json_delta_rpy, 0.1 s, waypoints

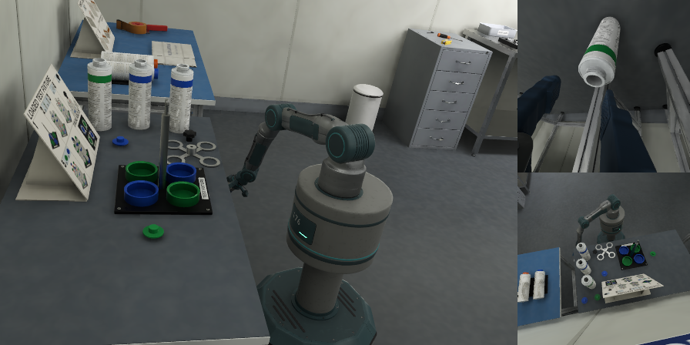R 131 -693 311, 29 -52 -80, 88 48 1, 66. Base. Camera 1097 1118 1584, -48 -74 -48, -87 47 15

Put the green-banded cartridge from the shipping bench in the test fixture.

{"arm": {"position": {"x": 4.3, "y": -4.6, "z": -16.0}, "rotation": {"roll": -0.5, "pitch": 0.0, "yaw": -0.1}}, "base": {"forward": 0.3, "left": 0.6, "turn_left": 0.0}}
